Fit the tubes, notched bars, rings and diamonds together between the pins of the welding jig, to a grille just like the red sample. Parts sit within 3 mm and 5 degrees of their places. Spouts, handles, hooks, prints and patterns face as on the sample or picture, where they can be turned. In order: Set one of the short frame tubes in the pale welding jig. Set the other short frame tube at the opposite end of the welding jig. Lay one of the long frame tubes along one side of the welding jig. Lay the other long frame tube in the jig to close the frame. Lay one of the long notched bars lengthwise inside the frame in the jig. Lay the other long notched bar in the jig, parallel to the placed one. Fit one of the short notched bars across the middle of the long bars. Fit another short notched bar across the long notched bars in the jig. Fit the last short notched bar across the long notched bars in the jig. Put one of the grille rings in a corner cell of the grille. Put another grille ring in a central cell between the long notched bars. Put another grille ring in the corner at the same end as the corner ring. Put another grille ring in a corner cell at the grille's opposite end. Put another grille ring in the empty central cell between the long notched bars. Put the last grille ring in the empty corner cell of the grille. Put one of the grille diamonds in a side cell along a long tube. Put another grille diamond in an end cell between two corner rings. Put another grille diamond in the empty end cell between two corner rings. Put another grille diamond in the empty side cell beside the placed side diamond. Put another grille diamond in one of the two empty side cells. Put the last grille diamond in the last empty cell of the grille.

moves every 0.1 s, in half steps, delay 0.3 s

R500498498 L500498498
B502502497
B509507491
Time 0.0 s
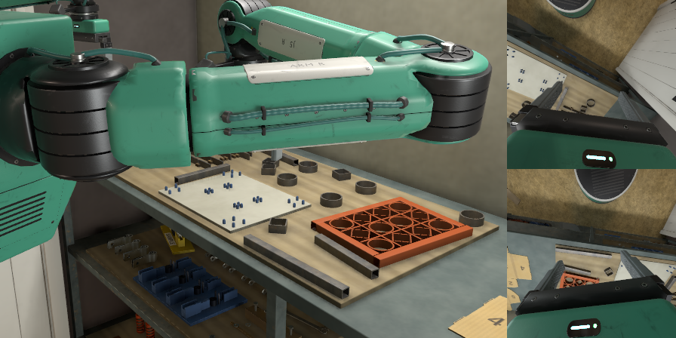C519 R495571491500600501416500554110e551529418 L402559595500600499415500553110e314516564

B518514481
B528522472
B536528463
B543533456
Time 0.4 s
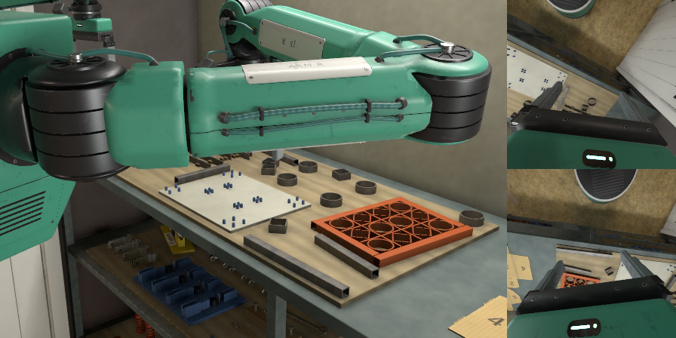C519 R496570491500600501417500555110e550529418 L404558596500600500416500555110e316516567

B548536451
B552539447
B554540444
B555540443
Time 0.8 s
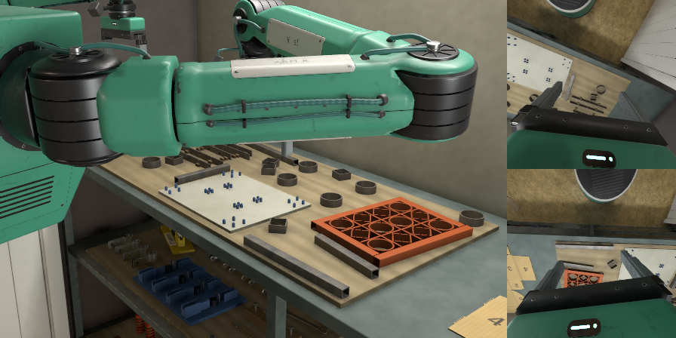C519 R502571500500600500423500564110e548530420 L422559615500600499423500564110e330516592

B554539445
B551538448
B545534453
R497498495 B539530459
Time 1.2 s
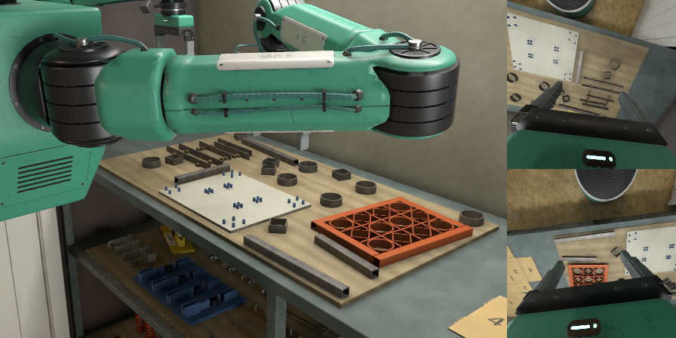C519 R511571509500600500435500576110e544529422 L451559635500600499434500575110e355516627

B532524467
B523518476
B513511486
hold
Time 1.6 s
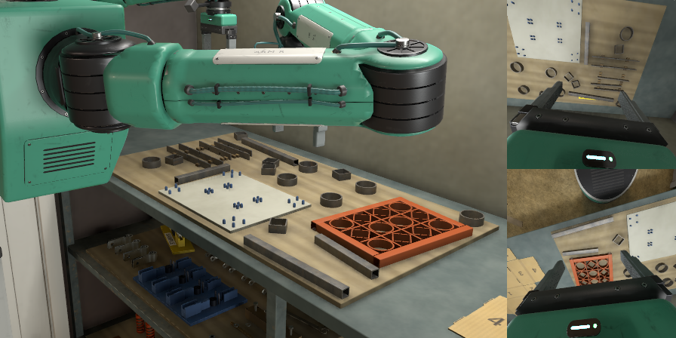C519 R520571515500600500445500584110e540529425 L477559648500600499445500583110e382516654

hold
hold
hold
L502502501
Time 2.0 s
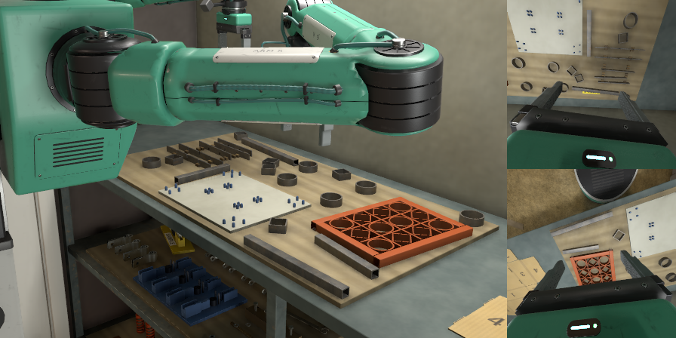C519 R522571517500600500448500586110e539529426 L484559651499600499448500585110e393516662

hold
hold
hold
hold
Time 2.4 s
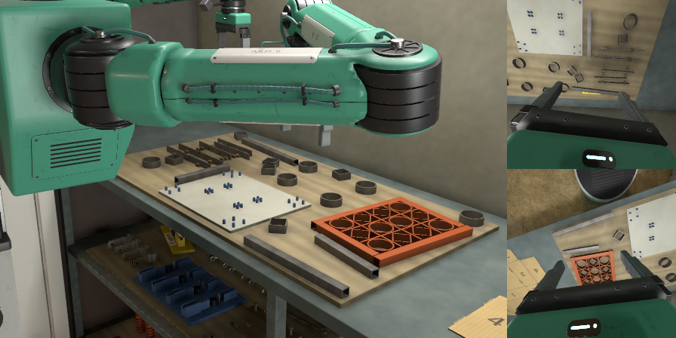C519 R522571516500600500448500585110e539529426 L484559650499600499448500585110e393516662

hold
R502504500500506500500 L492514492500498500500
R506512499500514500460 L484534485500496500460
R510520498500522500460 L476556477500496500460
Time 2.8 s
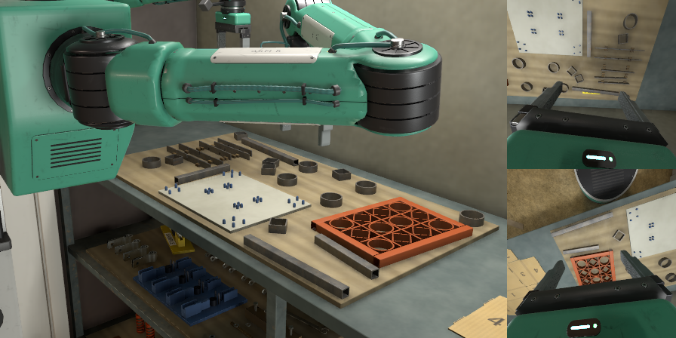C519 R522571516500600500448500585110e539529426 L484558650500600500448500585110e392516662

R512524497500530500460 L470570470500494500460
R514528497500534500460 L464584463500492500460
R516530496500536500471 L461590460500492500471
R516532496500538500500 L459594459500492500500e476528504
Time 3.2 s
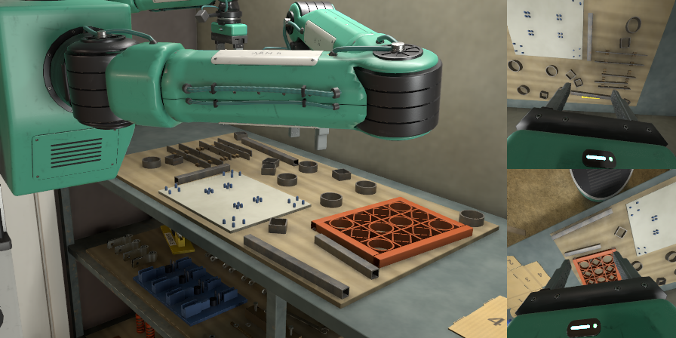C519 R524574516500600500459500591072e539531425 L481567647500600500446500584068e390519663

R516532496500540500500e499510496 L459594460500492498500
R517532496500538498500 L461592460500492498500
R517530496500538498500 L461590460500492500500
R516534496500538500500 L465584465500492500500
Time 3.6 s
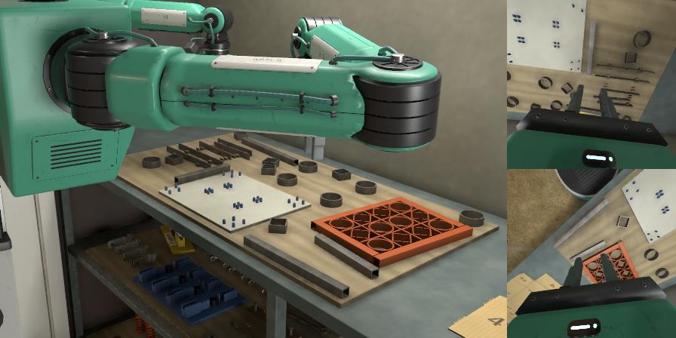C519 R527581516500600500484500599036e539534424 L473587639499600500441500580031e384526664

R516532498502538500500 L473566472500494500500
R516532498502538500500 L478548479500496500500
R517532496500538500500 L484532485
R517532496500538500500 L492514492
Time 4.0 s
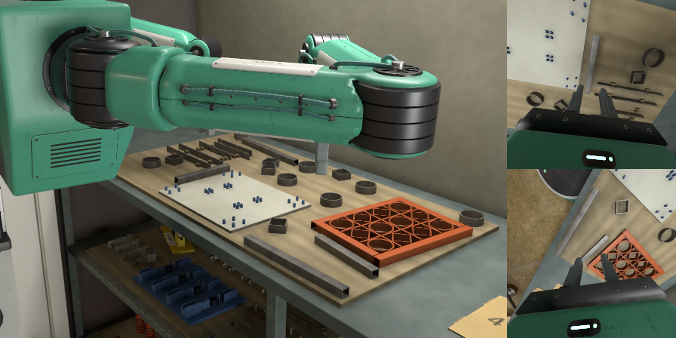C519 R531588515500600500512500599036e539536423 L466605631500600500436500577031e381532664

R516532496500538500500 L497504497
R516530498500538500500
R516532496500538500500 L498498499
R516532496500538498500
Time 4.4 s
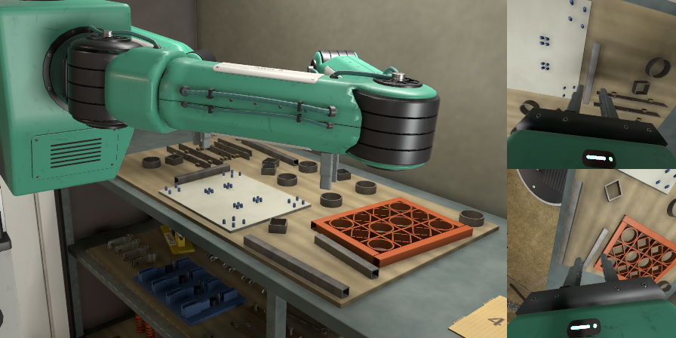C519 R535595515500600500539500592036e538539422 L463611629500600500435500576031e380535665

R516532496500538498500
R516530498500538500500e501508504
R516530498500538500500
R516528498500534500500
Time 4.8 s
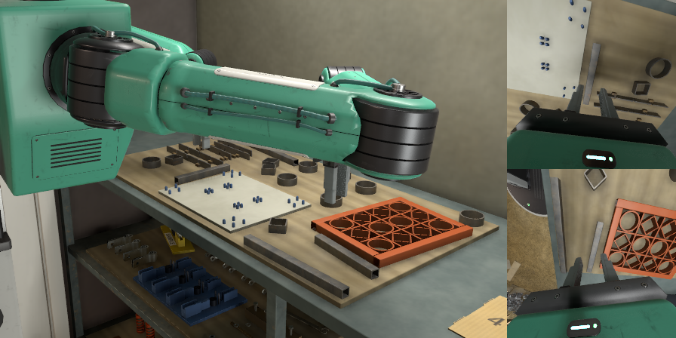C519 R539602514500600500563500577036e538542421 L463611629500600500435500576031e380535665

R512524497500526500500
R507516496500520500500
R503510497500514498500
hold
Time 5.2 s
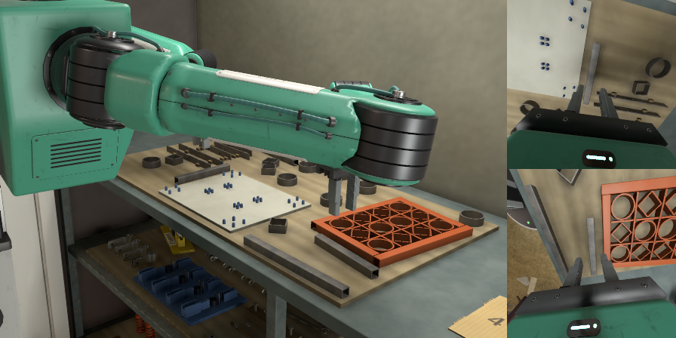C519 R543608514500600500581501559036e538544422 L463611629500600500435500576031e380535665

hold
hold
hold
hold
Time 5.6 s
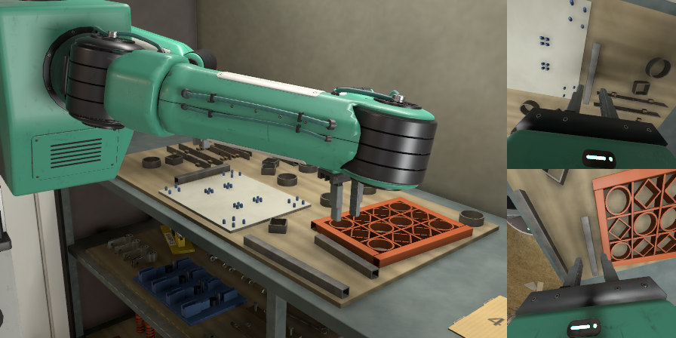C519 R544611514500600499586500552036e537546422 L463611629500600500435500576031e380535665

R498496499 L498498499
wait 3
R498504499 L498502499
R498516499e500518500 L498516499e504520501
R498534499e500532502 L498532499e504534499
R500542498e500538502 L500542498e506540501
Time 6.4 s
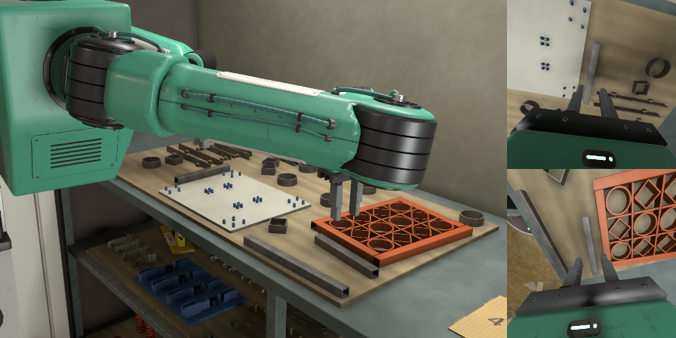C519 R544610514500600499585500552036e537546422 L463611629500600500435500576031e379535665

R500538500e503534503 L500538498e506536501
R500528498e502536500 L498528499e502536500
L498510499
hold
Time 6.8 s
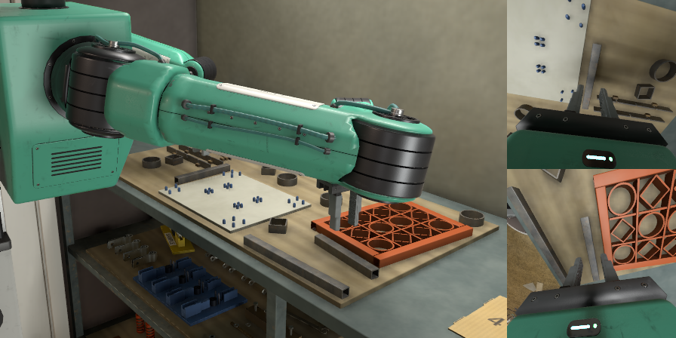C519 R544617514500600500585500552036e537551422 L463617629500600500435500576031e380540665

hold
hold
hold
R501518487502500501500 L504518501500498500500
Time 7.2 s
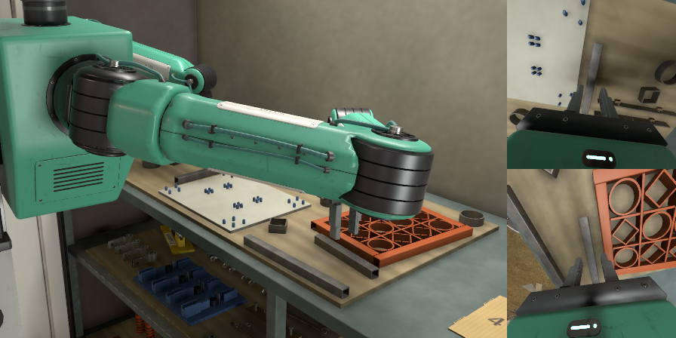C519 R544620514500600500585500552036e537555422 L463620629500600500435500576031e379545665

R503534479 L509534502502496500500
R504536481 L506538501
R502528493 L502528500
R498524499 L498524500
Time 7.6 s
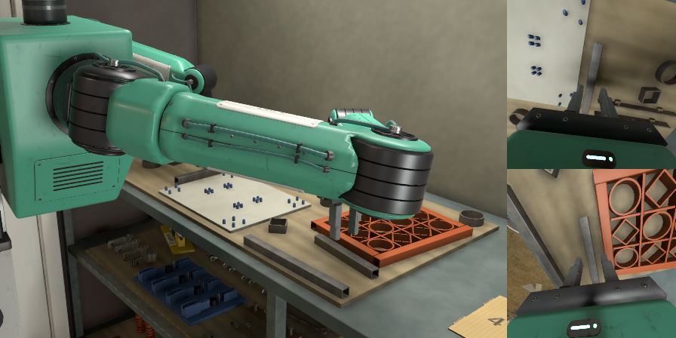C519 R544621513500600500585500552036e537556421 L463622629500600500435500576031e380545665

R496520501 L498520500
R498512499 L498514499
R500508498 L498508499
hold
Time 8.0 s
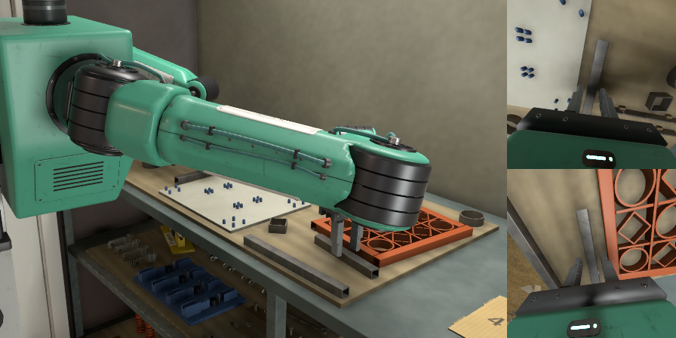C519 R544628511499600500585500552036e536558419 L464629629500600500434499575031e382548664

hold
R498498500500500500464 L500498498500500500469
hold
hold
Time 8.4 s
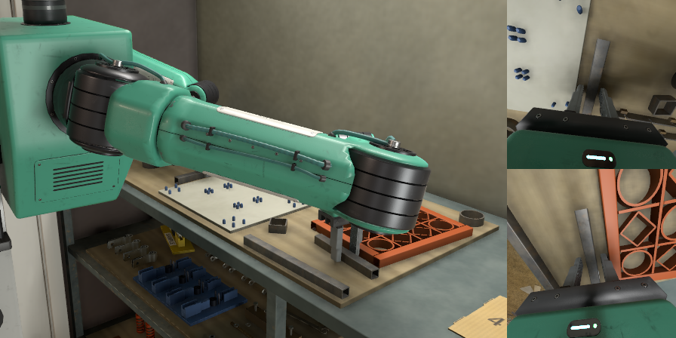C519 R544631511500600500585500552036e536559419 L464631629500600501434500575031e382549664

hold
hold
hold
hold
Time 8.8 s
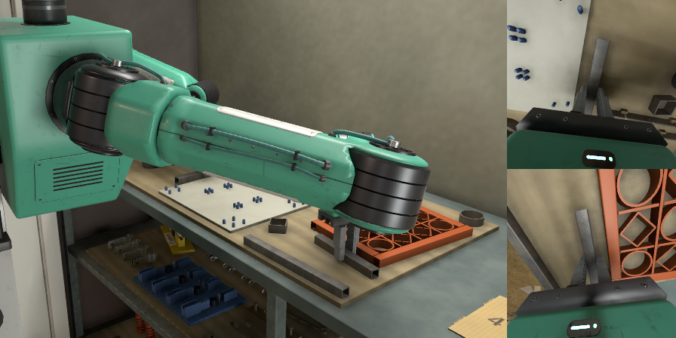C519 R544631511499600500585500552019e536559420 L464631629500600500434500575019e383549664

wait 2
R500492498 L498492499
R500484498 L498484499
R498472499 L498472499
R498462499 L498464499
R498458499 L498460500
R500462498 L500462500
R500474498 L500472498
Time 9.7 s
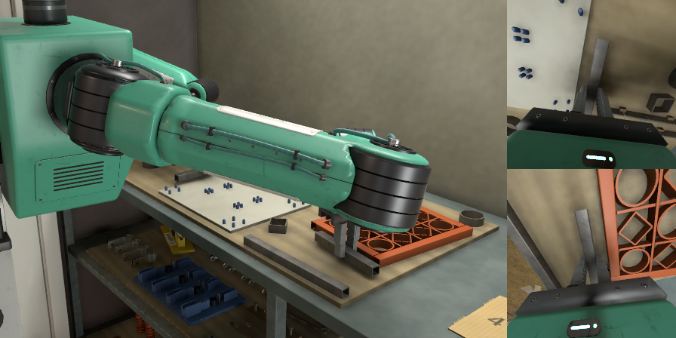C519 R544628511499600500585500552019e536558419 L464628629500600500434500575019e382548664

R498482500 L498482499
L498490499
hold
hold
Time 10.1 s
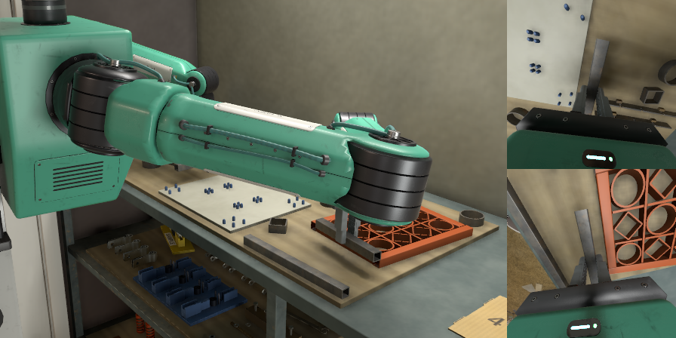C519 R545621511500600500586500552019e536556418 L464622629500600501434500575019e381546664

L501494487
L502492473500502500500
L502494456500504500500e527494500
L503500446500504500500
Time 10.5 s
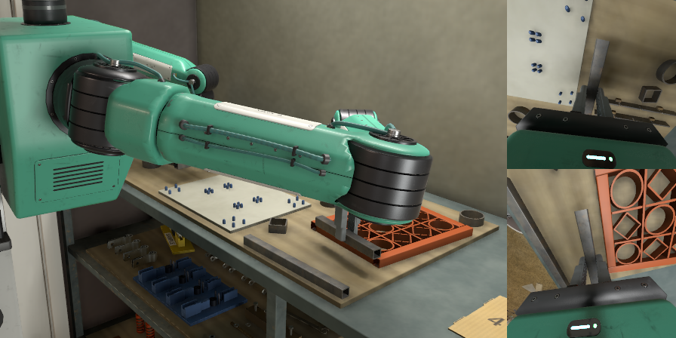C519 R544620511499600500585500552019e536555418 L464621629500600501434500575019e381546664

L505504443500504500500
L504508450498504500500
L501512463
L500512473500502498500
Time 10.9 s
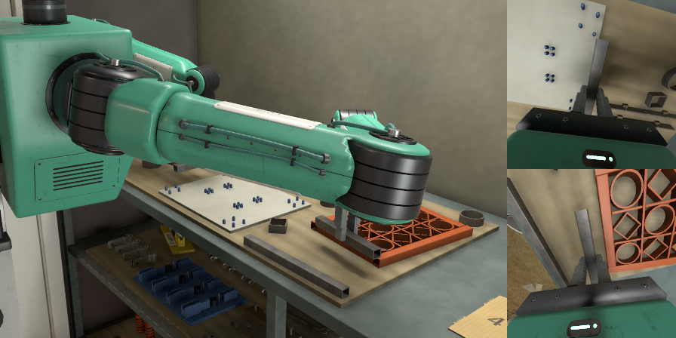C519 R544620511499600500585500552019e536555418 L465620620500600501436499576019e385545664

L499508486
hold
hold
hold
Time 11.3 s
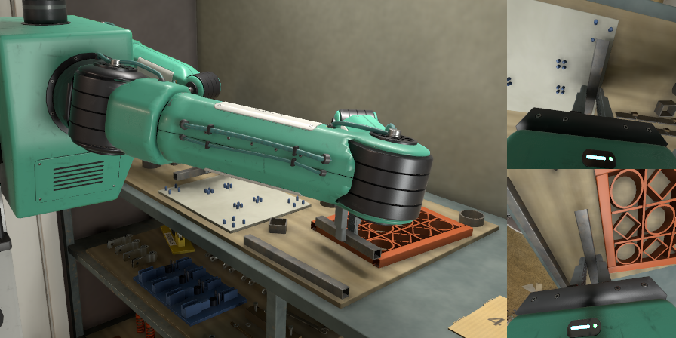C519 R544620511499600500585500552019e536555418 L466623613500600500437500578019e391547664

hold
L498500500
L496504501
L496506499
L498506499
L500506498
L498508499
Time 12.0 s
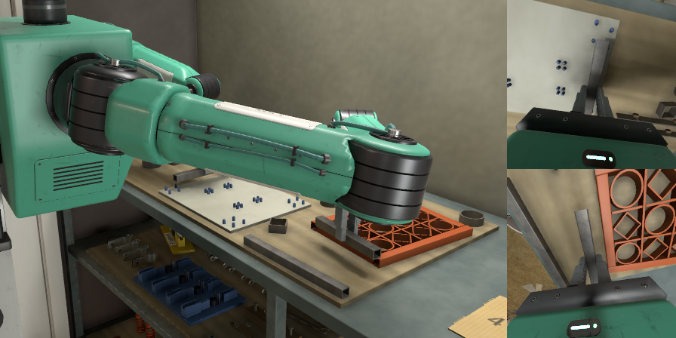C519 R544620511499600500585500552019e536555418 L466624613500600500437500578019e391547664

L498508499
L498508500
L498508500
L498508499
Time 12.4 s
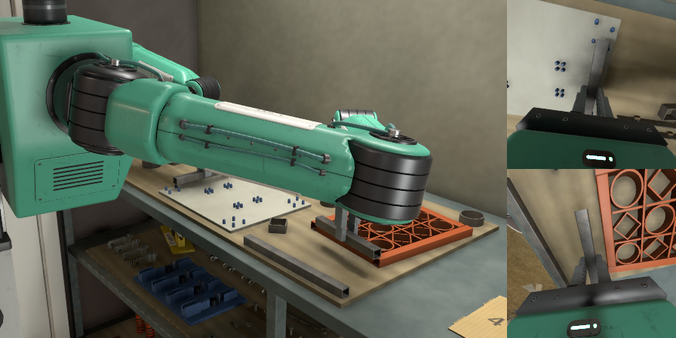C519 R544620511499600500585500552019e536555418 L466626613500600500437500578019e391548664

L500508498
L500506498
L498504499
L498502499
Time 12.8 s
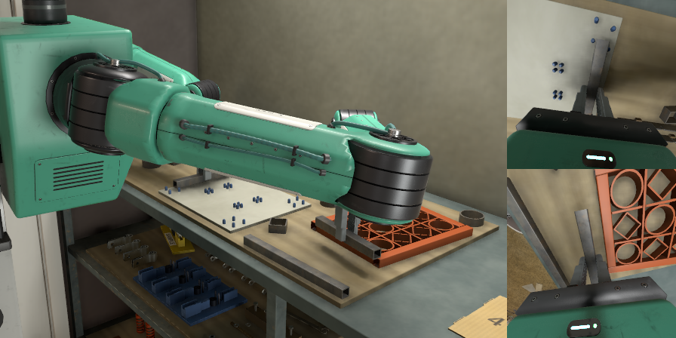C519 R544620511499600500585500552019e536555418 L466628613500600500437500578019e391549664

hold
hold
R494490508500508500500 L500500498500500500517
R486484518500516500500
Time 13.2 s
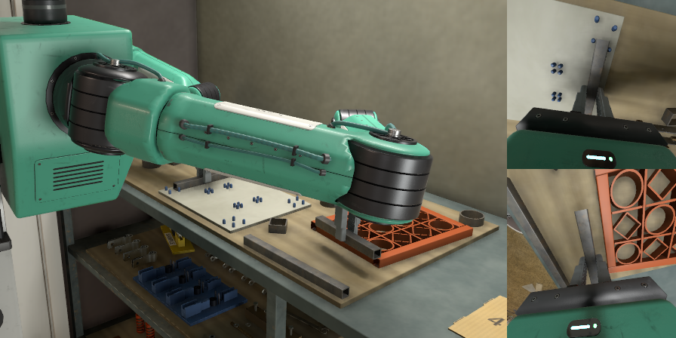C519 R544620511499600500585500552019e536555418 L466629613500600500437500578019e392550664

R478482528500522498500 L498500500
R472482536500528498500
R467484543500534500500
R464486548500538500500e517502553 L498496499
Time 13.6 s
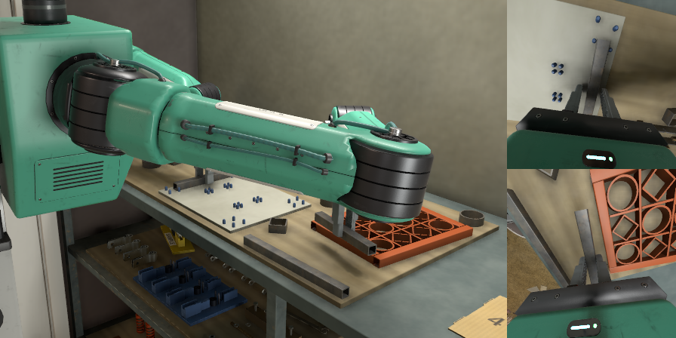C519 R543618513499600500589500545019e537555420 L466629612500600500437500578036e392550664

R463488550500538500500e518500555 L498490499
R462488548500538500500e516500556 L498482499e502488500
R464490548500538500500 L498468499
R464492548500538500500 L500456500
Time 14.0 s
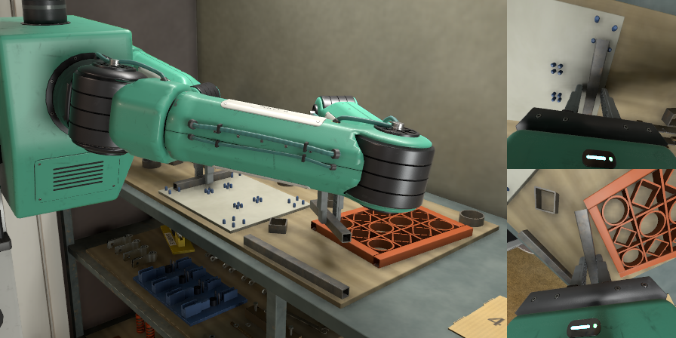C519 R536616523500600500598500522019e540556428 L466629613500600500437500578036e392550664

R464496548500538500500 L508462508500494500500
R464496548500538500500 L517476519500486500500
R464498548500538500500 L528482530500476500500
R464502548500538500500 L537482540500470500500
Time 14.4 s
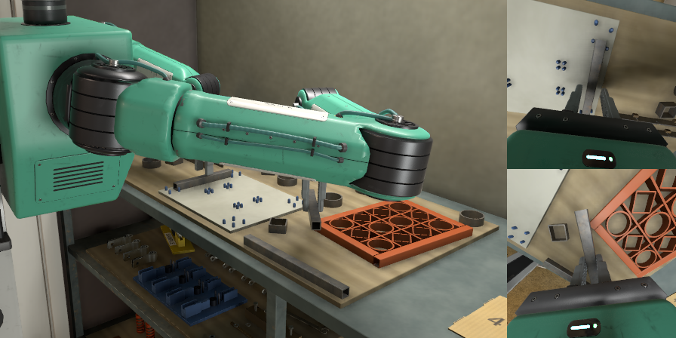C519 R529614533500600500600500494019e542556440 L466622613500600500437500578036e391547664

R464504548500540500500 L542482547500464500500
R464506548500540500500 L545484551500462500500
R464508548502538500500 L545484551500460500500
R464510546502538500500 L545484551500460500500e526492498
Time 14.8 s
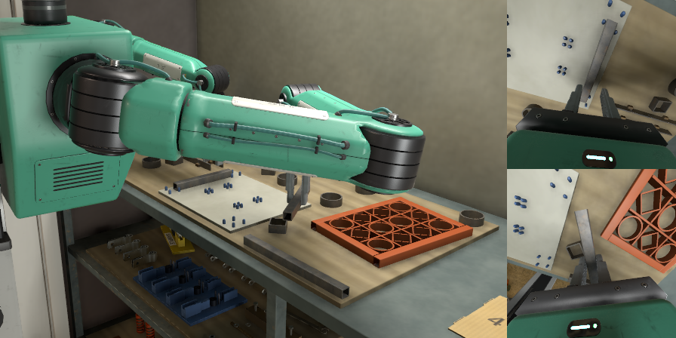C519 R522615543500600500594500467019e544559452 L473619620500600500424500565036e392545664

R464512546500538500500 L548486552502460500500e528492495
R466512545500538500500 L548488552501460498500e530496495
R467514541500534500500 L548490552500460498500e532500494
R473514533500528500500 L548488552500460500500e535498491
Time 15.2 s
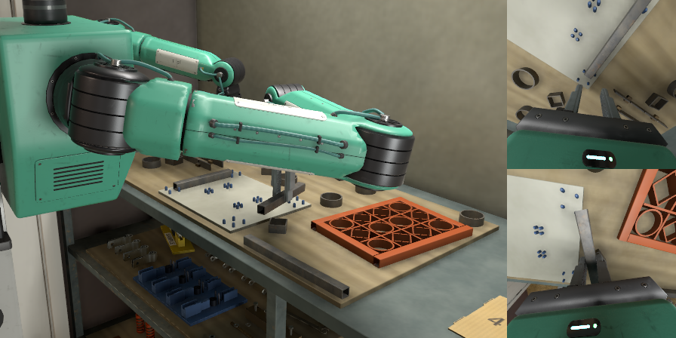C519 R514617554500600501581501442019e543562464 L483616631499600499408500540036e396544663

R481516523500520500500 L547492550502460500500
R487514515500514500500 L547494550502462500500
R493506506 L547494550502462500500
L547496550502460500500
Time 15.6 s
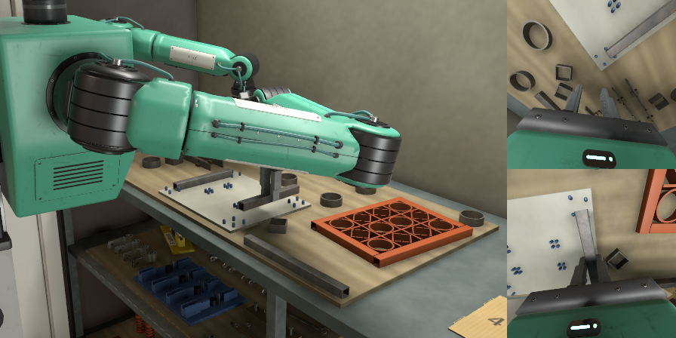C519 R508621562500600500566500425019e541565474 L493614643500600499401500512036e402544662

R500498498 L547498550502460500500
L547500550500460498500
L545502551500460498500
L545502551502462500500
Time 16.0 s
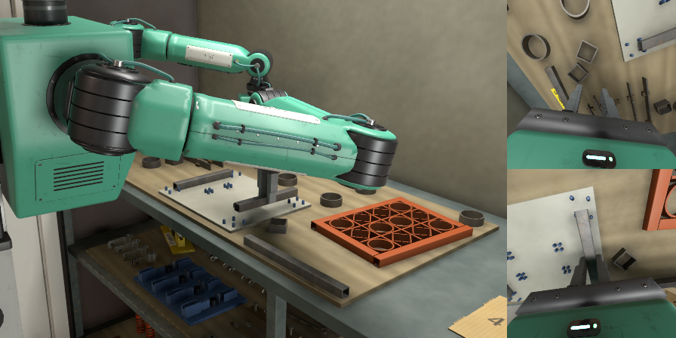C519 R507622564500600500562500422019e540567477 L503614654499600500401499483036e410544660

L541502543502466500500
L535504535502472500500
L525508525502480500500
L514508517502486500500
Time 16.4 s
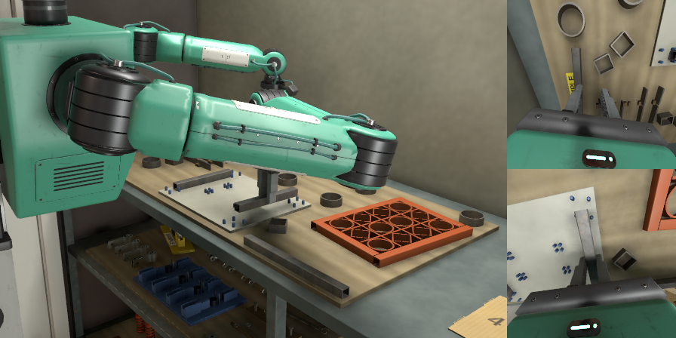C519 R507623564500600500562500422019e540567477 L513615665499600499410499456036e420546656

L506504509
hold
hold
hold
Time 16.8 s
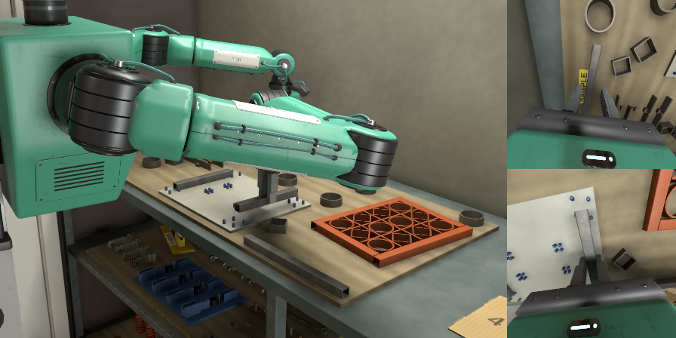C519 R507623564500600500562500422019e540567477 L518617671499600500417499444036e427548652

hold
hold
L499496496
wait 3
R497498497
R495500497
R495504497
R497506497
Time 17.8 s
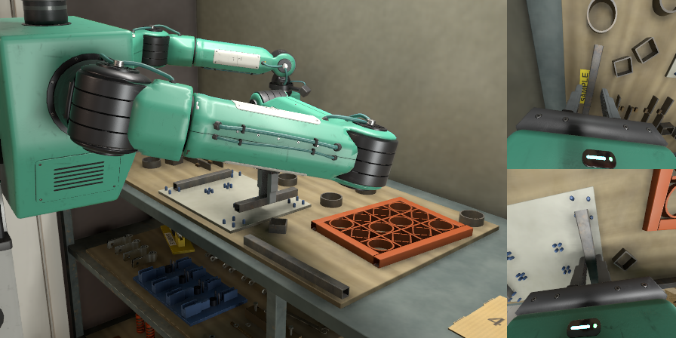C519 R507623564500600500562500422019e540567477 L518617671500600500417500444036e427548652

R499506496
R500506498
R500508498
R500508498
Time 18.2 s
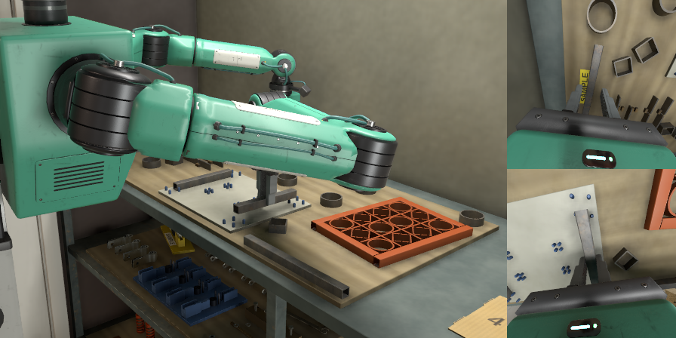C519 R507624564499600500562500422019e540568477 L518617671500600500417500444036e427548652

R500508498
R500508498
R500508498
R499506496
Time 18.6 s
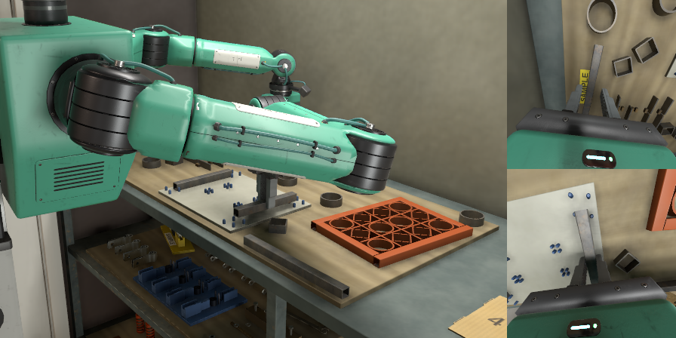C519 R507626564500600500562500422019e540569477 L518617671500600500417500444036e427548652

R497506497
R498504499
R500502498
R500500498
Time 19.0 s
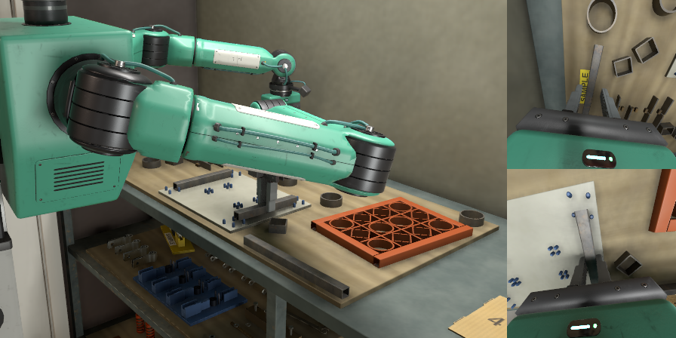C519 R507628564500600500563500422019e540570477 L518617671500600500417500444036e427548652

R500500498500500500500
hold
hold
R498500499500500500517 L488508511
L478520526
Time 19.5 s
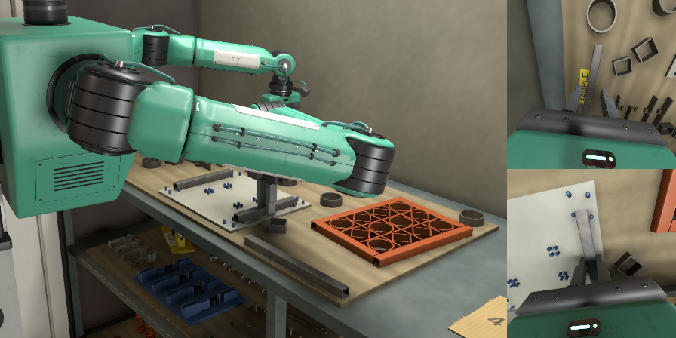C519 R507629564500600501563500422019e540570477 L518617671500600500417500444036e427548652

L469526541
L466524545
R499498496 L468522539
R499496496 L477524524
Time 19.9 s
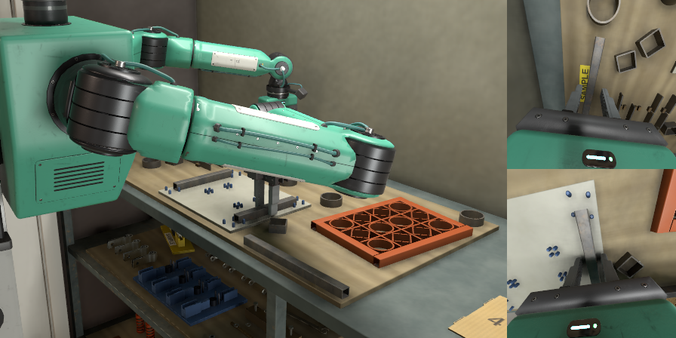C519 R507629564500600501563500422036e540570477 L515620674500600500417500444036e426549653

R499490496 L488522511
R500482498 L494522501
R500468498 L497522497
R499458496 L499520496
